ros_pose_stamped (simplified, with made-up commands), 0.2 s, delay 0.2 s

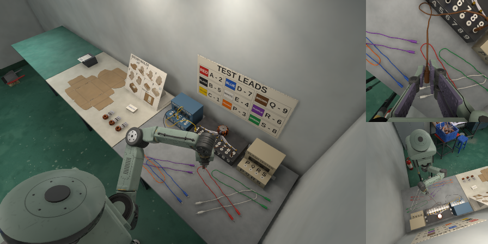R 666 -103 193, 12 11 -99, 67 -74 0, 10. Base. Camera 262 -396 1122, 44 46 -77, 69 -73 -4
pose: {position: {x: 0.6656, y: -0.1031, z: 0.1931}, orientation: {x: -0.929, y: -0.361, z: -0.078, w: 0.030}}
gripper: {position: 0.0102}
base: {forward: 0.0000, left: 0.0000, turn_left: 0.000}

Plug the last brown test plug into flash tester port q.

pose: {position: {x: 0.6817, y: -0.1811, z: 0.2012}, orientation: {x: -0.967, y: -0.069, z: -0.247, w: 0.013}}
gripper: {position: 0.0000}
